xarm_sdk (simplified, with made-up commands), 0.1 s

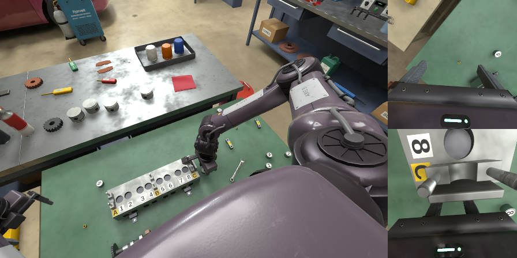R 349 -276 31, 0 0 -100, 98 -18 0, 42. L 479 305 182, 0 0 -100, 50 -87 0, 110. Base. Head -36 54. Camera 114 -44 789, 47 -35 -81, -59 -81 0
right.set_servo_cartesian([349.4, -275.7, 31.0, -179.9, -0.2, 79.9])
right.set_gripper_position(321)
left.set_servo_cartesian([479.4, 304.8, 182.2, 179.9, 0.1, 29.8])
left.set_gripper_position(850)
base.move(0.0, 0.0, 0.0)
head.move(-36.0, 54.0)

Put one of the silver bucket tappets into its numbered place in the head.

right.set_servo_cartesian([349.4, -275.5, 25.7, -180.0, -0.2, 79.8])
left.set_servo_cartesian([479.5, 304.8, 182.2, 179.9, 0.2, 29.8])
